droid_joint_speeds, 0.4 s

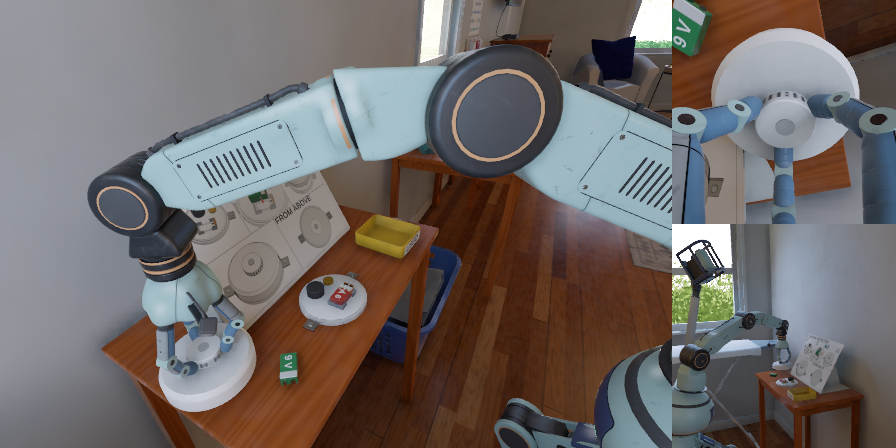R joints -38 50 50 -7 73 -13, 504 406 78, -1 -1 -100, 61 79 -1, 42, tips 0 -28 146, 26 15 146, -25 14 146. Torso joints 155. Camera 130 507 474, 59 -62 -51, -75 -67 -5

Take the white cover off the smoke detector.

[-0.01, 0.12, -0.04, -0.02, -0.08, 0.06, 0.81, 0.000, 0.000, 0.000, 0.000, 0.000, 0.000, 0.000, 0.000, 0.000, 0.000]
